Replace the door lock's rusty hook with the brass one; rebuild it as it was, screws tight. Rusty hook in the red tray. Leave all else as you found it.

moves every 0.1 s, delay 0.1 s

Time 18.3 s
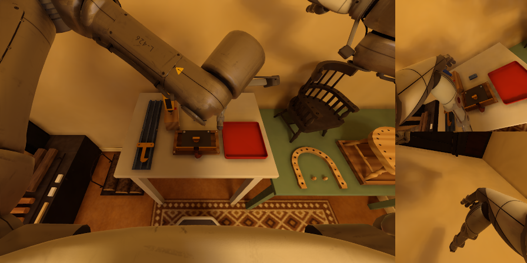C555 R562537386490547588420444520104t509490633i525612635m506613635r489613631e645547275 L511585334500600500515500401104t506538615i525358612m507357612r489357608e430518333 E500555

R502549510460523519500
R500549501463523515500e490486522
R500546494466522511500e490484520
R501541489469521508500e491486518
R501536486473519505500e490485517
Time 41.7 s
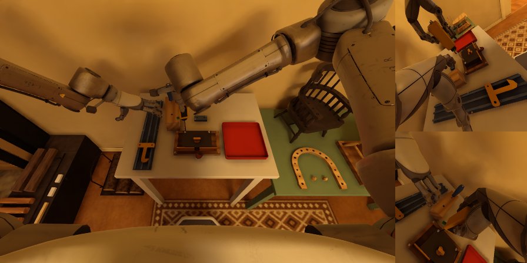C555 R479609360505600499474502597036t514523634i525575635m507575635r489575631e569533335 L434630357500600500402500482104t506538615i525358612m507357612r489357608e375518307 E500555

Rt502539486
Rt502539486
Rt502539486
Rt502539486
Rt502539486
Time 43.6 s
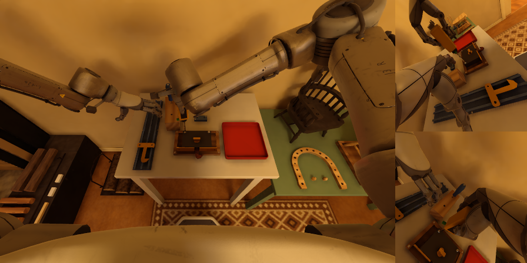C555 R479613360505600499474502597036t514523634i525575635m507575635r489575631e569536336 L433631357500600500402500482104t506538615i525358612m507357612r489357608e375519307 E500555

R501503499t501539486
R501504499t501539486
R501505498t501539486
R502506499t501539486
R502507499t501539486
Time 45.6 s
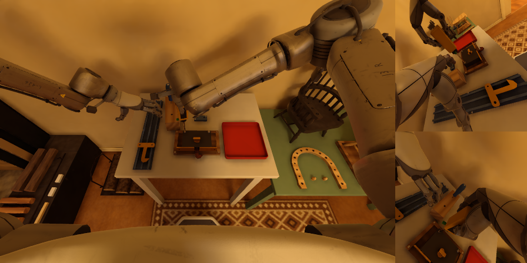C555 R479612361504600500474501597036t514523633i524575635m507575635r489575631e569537336 L433631358500600500402500482104t506538615i525358612m507357612r489357608e375519308 E500555

R502507498t504539486
Rt504539486
Rt504539486
Rt504539486
R503507499t504539486
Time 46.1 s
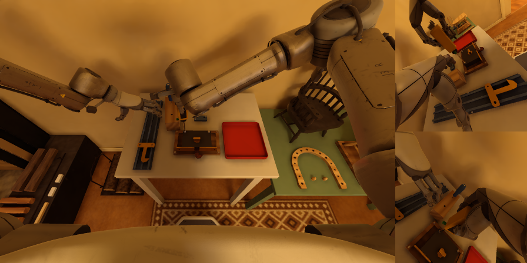C555 R478612361504600500474501597036t514523633i524575635m507575635r489575631e569537336 L433631358500600500402500482104t506538615i525358612m507357612r489357608e375519308 E500555

Rt504539486
Rt504539486
Rt504539486
R502507498t504539486
Rt504539486
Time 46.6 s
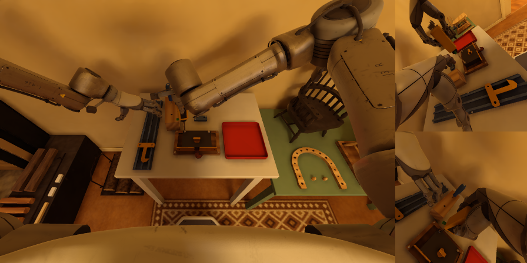C555 R479612361504600500474501597036t514523633i524575635m507575635r489575631e569537336 L433631358500600500402500482104t506538615i525358612m507357612r489357608e375519308 E500555

Rt504539486
R502507499t504539486
Rt504539486
Rt504539486
Rt504539486
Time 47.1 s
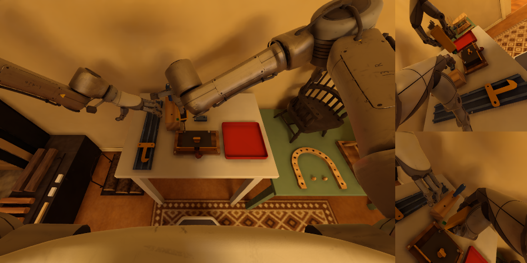C555 R478612361504600500474501597036t514523633i524575635m507575635r489575631e569537336 L433631358500600500402500482104t506538615i525358612m507357612r489357608e375519308 E500555

Rt504539486
Rt504539486
Rt504539486
Rt504539486
Rt504539486
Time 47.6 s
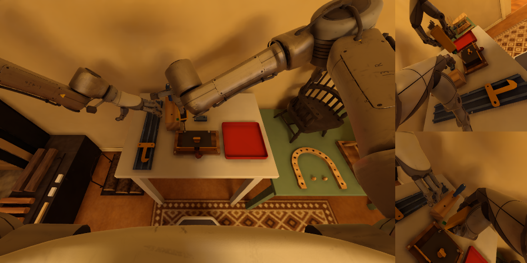C555 R478612361504600500474501597036t514523633i524575635m507575635r489575631e569537336 L433631358500600500402500482104t506538615i525358612m507357612r489357608e375519308 E500555

R502506499t504539486
R502503499t504539486
R502500498t504539486
R502496498t504539486
R502491499500501500500t504539487 L502500498500499500500
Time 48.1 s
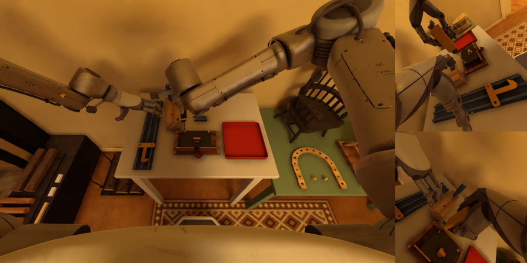C555 R479612360505600499474502597036t514523634i524575635m507575635r489575631e569536336 L433631357500600500402500482104t506538615i525358612m507357612r489357608e375519307 E500555

R502485499500503500500t504539487 L504498495500497500500e497498496
R501483498500506500500t504539487 L508496491500493500500
R500486498501511500500t504539486 L511495487500488500500
R500489499501514499500t504539486 L514494485500485500500
R501493499500514499500t504539486 L516493483500483500500
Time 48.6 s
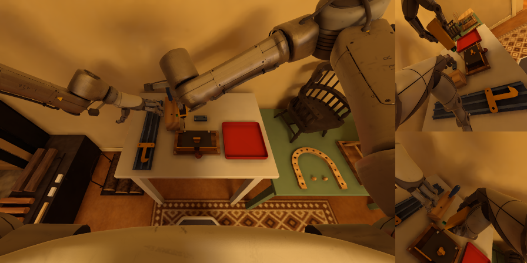C555 R479605360504600499486502599036t514523634i524575635m507575635r489575631e568532335 L437629354500600500405500470104t506538615i525358612m507357612r489357608e372519304 E500555

R501494499500512500500t504539486e489491500 L518493483501483500500
R501496499500509500500t504539486e490489499 L519493485501484500500
R502497500500506499500t504539486e492491499 L519494490500487500500
R502499499500503499500t504539486 L517497498500492500500
Rt504539486 L515499503
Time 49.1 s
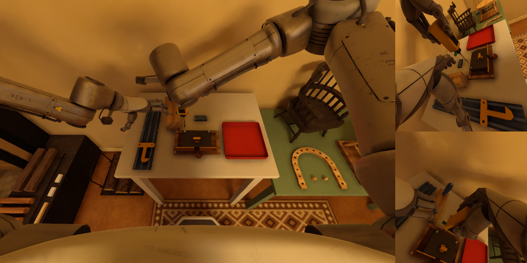C555 R479603361505600498503502600036t514523634i524575635m507575635r489575631e563529336 L445625348500600500416500445104t506538615i525358612m507357612r489357608e367521299 E500555

Rt504539486 L509501503500499500500
R501500499t504539486
Rt504539486
Rt504539486
Rt504539486
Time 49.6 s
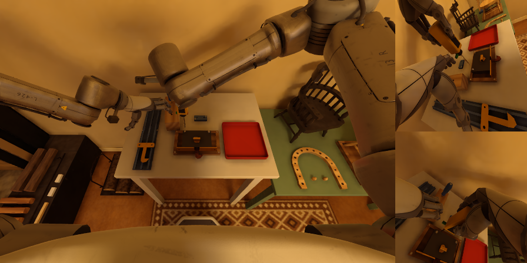C555 R479603360505600498503502600036t514523634i524575635m507575635r489575631e562529336 L448625349500600500417500444104t506538615i525358612m507357612r489357608e368521301 E500555

Rt504539486 L502501499
Rt504539486
Rt504539486
Rt504539486
Rt504539486 L501501499
Rt504539486
Rt504539486
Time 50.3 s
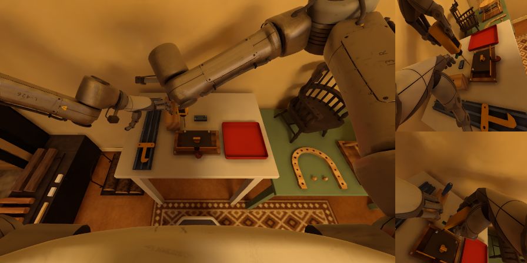C555 R479603360505600498503502600036t514523634i524575635m507575635r489575631e562529336 L448625349500600500417500444104t506538615i525358612m507357612r489357608e368522301 E500555

Rt504539486
Rt504539486
Rt504539486 L506502499
Rt504539486 L512503501
Rt504539486 L515503501
Rt504539486 L515502499
Rt504539486 L513501498
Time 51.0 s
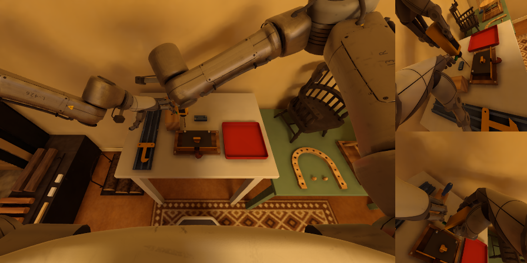C555 R479603360505600498503502600036t514523634i524575635m507575635r489575631e562529336 L453626350500600500417500444104t506538615i524359613m507357612r489357608e371523304 E500555

Rt504540486 L512500498
Rt504540486 L509500498i502497498
Rt504539486
Rt504539486 L496501499i502497497
Rt504539486 L487501499
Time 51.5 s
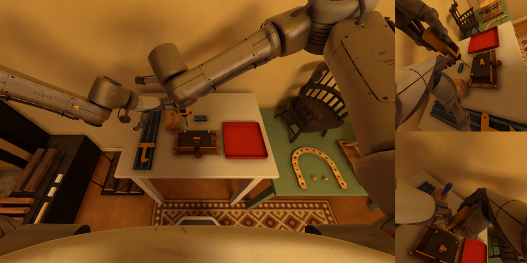C555 R479603360506600498503502600036t514523634i524575635m506575635r489575631e562529336 L455625350500600500417500444104t506538615i524359613m507357612r489357608e371524306 E500555

Rt504539486 L483501499i502497497
Rt504539486 L483501499i500499500
Rt504539486 L489501500i499501501
Rt504539486
Rt504539486
